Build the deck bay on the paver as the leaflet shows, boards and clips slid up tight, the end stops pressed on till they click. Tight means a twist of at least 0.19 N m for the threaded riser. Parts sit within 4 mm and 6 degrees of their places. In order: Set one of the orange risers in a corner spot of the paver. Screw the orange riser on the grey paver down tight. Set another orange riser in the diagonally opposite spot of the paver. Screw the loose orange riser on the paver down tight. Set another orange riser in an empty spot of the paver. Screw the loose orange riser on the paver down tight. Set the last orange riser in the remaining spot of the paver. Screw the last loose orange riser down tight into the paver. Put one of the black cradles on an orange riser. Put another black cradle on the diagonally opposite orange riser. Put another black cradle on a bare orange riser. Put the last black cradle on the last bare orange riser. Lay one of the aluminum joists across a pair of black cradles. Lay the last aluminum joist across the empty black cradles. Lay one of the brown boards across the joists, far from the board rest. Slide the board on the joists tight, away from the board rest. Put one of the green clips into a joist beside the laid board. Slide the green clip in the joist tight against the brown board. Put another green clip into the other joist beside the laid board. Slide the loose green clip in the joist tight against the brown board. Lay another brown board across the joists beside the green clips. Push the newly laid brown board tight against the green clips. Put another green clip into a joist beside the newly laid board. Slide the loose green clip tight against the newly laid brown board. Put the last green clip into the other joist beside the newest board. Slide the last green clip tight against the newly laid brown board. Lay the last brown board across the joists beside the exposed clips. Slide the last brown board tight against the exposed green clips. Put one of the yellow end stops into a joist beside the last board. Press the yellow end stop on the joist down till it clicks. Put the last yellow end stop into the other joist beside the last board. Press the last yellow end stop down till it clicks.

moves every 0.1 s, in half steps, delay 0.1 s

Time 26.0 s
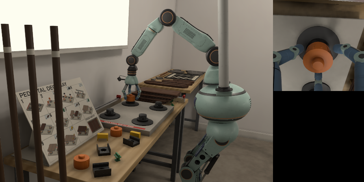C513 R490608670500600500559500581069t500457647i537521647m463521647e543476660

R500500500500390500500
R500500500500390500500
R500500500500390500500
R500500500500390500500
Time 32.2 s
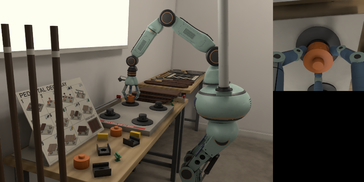C513 R491609670500600500592500539052t500465647i529516646m471516647e542477660

R500500500500570500500
R500500500500544500500
R500500500500520500500
hold
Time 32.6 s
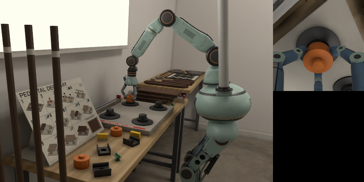C513 R491609670500600500600500504052t500465647i529517646m470516647e542477660

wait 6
Rt500507498i492495497m509495497
Rt500499500i499500500m501500500
Rt500498500i502501500m498501500
Rt500496500i503502500m497502500
R500502500t500493500i507504500m493504500
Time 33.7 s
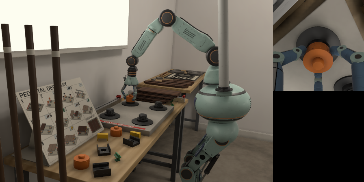C513 R491609670500600500600500504057t500463647i531518647m468518647e542477660

Rt500493500i507504500m494504500
Rt500497500i505502500m496503500
Ri502501500
R500500500500484500500
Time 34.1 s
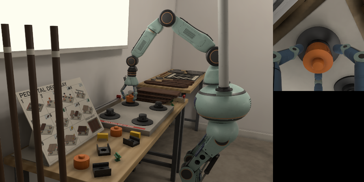C513 R491610670500600500600500504069t500457647i537521647m463521647e542477660

R500500500500458500500
R500500500500428500500
R500500500500404500500
R500500500500390500500
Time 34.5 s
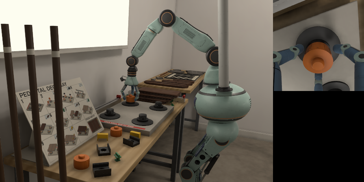C513 R491610670500600500585500553069t500457647i537521647m463521647e542477660

R500500500500386500500
R500500500500386500500
R500500500500386500500
R500500500500402500500
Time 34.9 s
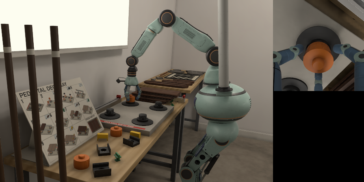C513 R491610670501600500515500599069t500457647i537521647m463521647e542477660

R500500500499426502500
R500500500499452502500t500505500i496497500m505497500
R499498502500480500500
Rt500505500i496497500
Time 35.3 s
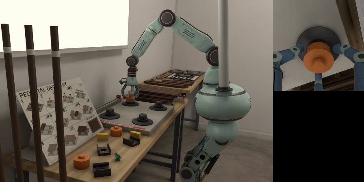C513 R491609670500600500477500597063t500461647i534519647m466520647e542477660

R500500500t500505500i495498500m505497500
Rt500505500i495498500m505497500
Rt500505500i495498500m505497500
Rt500502499i498499499m502499499
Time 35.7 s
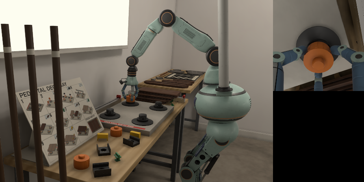C513 R491610670500600500477500597054t500465647i531518647m470517647e542477660

Rt500506498i492495497m508495497
Rt500512496i486492495m514492494
Rt500515495i482490493m518490493
R500500500500516500500t500514496i483490494
R500500500500542500500
R500500500500572500500m516490494
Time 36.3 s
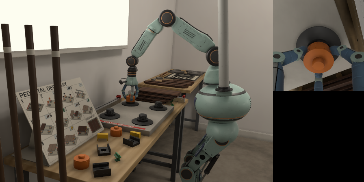C513 R491610670500600500491500600052t500466646i530517646m471517646e542477660

R500500500500598500500
R500500500500610500500
R499500502500616500500
R499500502500616500500
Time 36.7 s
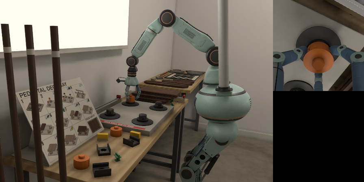C513 R491610670500600500566500576052t500466646i530516646m471517646e542477660

R499500502500612500500
R499500502500598500500i482493494
R501500503498576499500i481496494m514486494
R502498501498550499500i479499494m512483494
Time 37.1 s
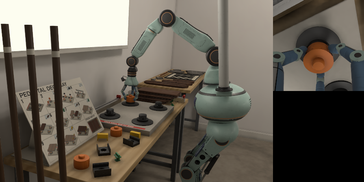C513 R490610670500600500599500514052t500466646i532510646m475523646e542477660

Ri479503495m510478494
Ri480503496m508477494
R500500500i480504495m507476494
R500500500500504500500
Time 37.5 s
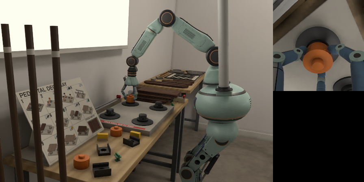C513 R491610670500600500600500506051t500465647i530513646m475522646e542477660

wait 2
Rt500507498i492499498m506489497
Rt500501500i500499500m501500500
Rt500498500i502501500m498501500
Rt500496500i503503500m496502500
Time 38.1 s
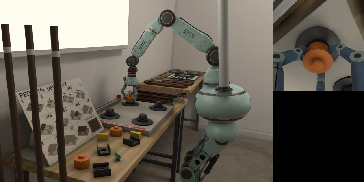C513 R491610670500600500600500505054t500464647i531514646m474524646e542477660

Rt500491500i507507500m490502500
Ri507507500m489501500
Rt500495500m492499501
Ri502503500m496498500
